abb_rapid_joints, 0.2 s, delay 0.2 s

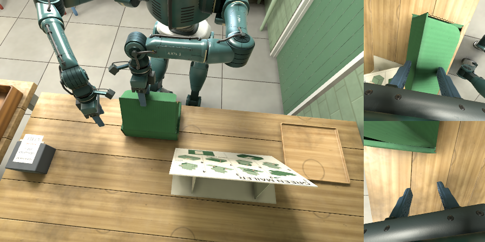R joints 105 32 -114 78 103 -66 -76, 584 -173 125, 18 10 -98, 86 47 20, 53. L joints 100 11 -89 88 86 -93 -4, 488 -8 202, 24 4 -97, -96 -16 -24, 55. Torso joints 333. Base. Camera 820 210 829, -40 -9 -91, -25 97 2
T_ROB_R: MoveAbsJ [104.6,31.8,-113.7,78.3,102.9,-66.0,-75.7], vmax, fine, tool0;
T_ROB_R: g_MoveTo 53.0;
T_ROB_L: MoveAbsJ [99.9,11.5,-88.6,88.2,85.8,-92.8,-4.4], vmax, fine, tool0;
T_ROB_L: g_MoveTo 55.0;
Set_torso [333.1];
Set_base [0.0,0.0,0.0];

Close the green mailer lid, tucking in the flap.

T_ROB_R: MoveAbsJ [94.7,13.3,-108.2,46.3,109.8,-76.8,-126.1], vmax, fine, tool0;
T_ROB_R: g_MoveTo 66.0;
T_ROB_L: MoveAbsJ [99.8,11.6,-88.9,88.2,85.5,-92.6,-4.3], vmax, fine, tool0;
T_ROB_L: g_MoveTo 54.8;
Set_base [0.1,0.2,0.0];
